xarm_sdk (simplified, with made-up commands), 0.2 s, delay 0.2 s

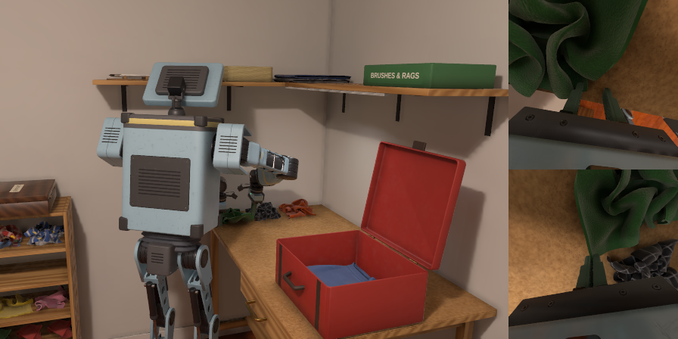R 513 -197 63, 8 14 -99, 84 52 14, 3. L 437 -36 21, 8 5 -100, -86 -50 -10, 36. Base. Camera -1640 -736 767, 95 24 -21, 25 -97 2
right.set_servo_cartesian([513.2, -196.9, 63.1, 172.0, -4.3, 122.4])
right.set_gripper_position(21)
left.set_servo_cartesian([437.0, -35.8, 21.4, -174.4, -0.1, -59.8])
left.set_gripper_position(280)
base.move(0.0, 0.0, 0.0)

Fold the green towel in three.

right.set_servo_cartesian([513.2, -196.8, 63.0, 172.0, -4.3, 122.4])
right.set_gripper_position(5)
left.set_servo_cartesian([454.8, -25.9, 19.9, -174.4, -0.2, -59.7])
base.move(0.1, 0.0, 0.0)
